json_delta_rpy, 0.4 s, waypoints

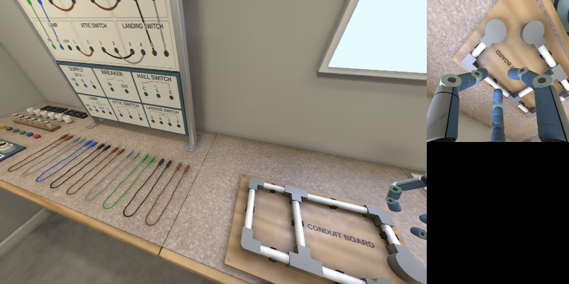R 280 -179 163, -1 -1 -100, -15 99 -1, 39, tips 0 -27 147, 23 14 147, -24 14 147. Base. Camera 87 224 483, 75 12 -65, 16 -99 0

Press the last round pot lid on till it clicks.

{"done": true}
